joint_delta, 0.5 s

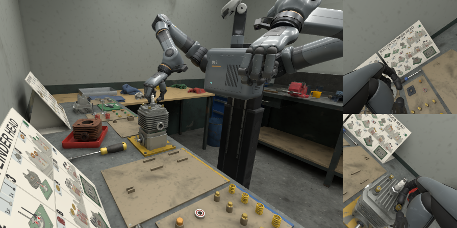R joints 128 64 -127 136 59 -52 107, 511 -79 180, 0 -2 -100, 100 1 0, 6, tips 17 30 107, 25 62 109, 6 43 72, -13 40 64. L joints 61 111 -46 121 93 -62 36, 539 372 319, 0 0 -100, -100 0 0, 6, tips 17 -30 108, 25 -62 109, 6 -44 75, -13 -40 66. Torso joints 672. Base. Camera 977 584 379, -62 -73 -29, -77 64 4

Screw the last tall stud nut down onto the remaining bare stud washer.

R496503501499497505503494t501505501i500495500m500500503r500500503 L500500500500500501499499t500500500i500501500m500501500r500500499 B500500500
